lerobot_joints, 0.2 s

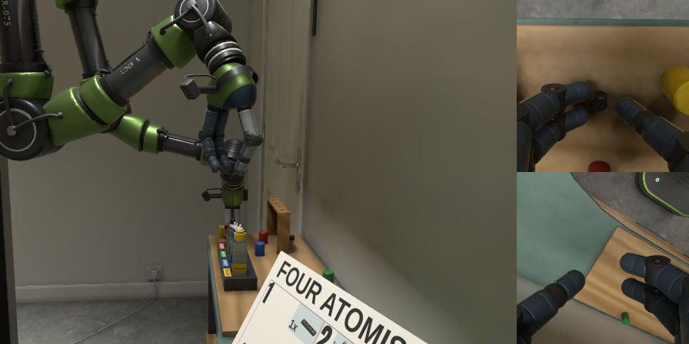R joints 11 -4 132 -27 -96 -147, 421 -339 1139, 0 0 -100, -57 82 0, 28, tips 0 -23 145, 12 22 146, -12 22 147. L joints -12 6 72 -37 -84 -78, 482 195 853, 0 -6 -100, 9 99 -6, 20, tips 0 19 146, 12 -18 147, -12 -18 146. Torso joints 815. Base. Camera 346 -1087 1251, 16 97 -16, 99 -15 3
{"right_j1.pos": 11.3, "right_j2.pos": -4.0, "right_j3.pos": 132.2, "right_j4.pos": -26.7, "right_j5.pos": -96.2, "right_j6.pos": -146.7, "right_grip.pos": 22, "right_thumb_x.pos": 0.0, "right_thumb_y.pos": -23.3, "right_thumb_z.pos": 145.0, "right_index_x.pos": 11.5, "right_index_y.pos": 22.1, "right_index_z.pos": 146.4, "right_middle_x.pos": -11.5, "right_middle_y.pos": 22.3, "right_middle_z.pos": 146.8, "left_j1.pos": -11.7, "left_j2.pos": 5.9, "left_j3.pos": 72.2, "left_j4.pos": -36.5, "left_j5.pos": -84.0, "left_j6.pos": -77.7, "left_grip.pos": 16, "left_thumb_x.pos": 0.0, "left_thumb_y.pos": 19.0, "left_thumb_z.pos": 145.6, "left_index_x.pos": 11.5, "left_index_y.pos": -18.3, "left_index_z.pos": 146.6, "left_middle_x.pos": -11.5, "left_middle_y.pos": -18.4, "left_middle_z.pos": 146.4, "t1.pos": 815.3, "forward.pos": 0.0, "left.pos": 0.0, "turn_left.pos": 0.0}

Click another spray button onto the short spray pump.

{"right_j1.pos": 11.3, "right_j2.pos": -4.0, "right_j3.pos": 132.2, "right_j4.pos": -26.7, "right_j5.pos": -96.2, "right_j6.pos": -146.7, "right_grip.pos": 22, "right_thumb_x.pos": 0.0, "right_thumb_y.pos": -22.9, "right_thumb_z.pos": 145.0, "right_index_x.pos": 11.5, "right_index_y.pos": 22.0, "right_index_z.pos": 146.4, "right_middle_x.pos": -11.5, "right_middle_y.pos": 21.8, "right_middle_z.pos": 146.8, "left_j1.pos": -11.7, "left_j2.pos": 5.9, "left_j3.pos": 72.2, "left_j4.pos": -36.5, "left_j5.pos": -84.0, "left_j6.pos": -77.7, "left_grip.pos": 9, "left_thumb_x.pos": 0.0, "left_thumb_y.pos": 14.0, "left_thumb_z.pos": 145.6, "left_index_x.pos": 11.5, "left_index_y.pos": -13.3, "left_index_z.pos": 146.6, "left_middle_x.pos": -11.5, "left_middle_y.pos": -13.4, "left_middle_z.pos": 146.4, "t1.pos": 815.3, "forward.pos": -0.1, "left.pos": 0.0, "turn_left.pos": 0.0}
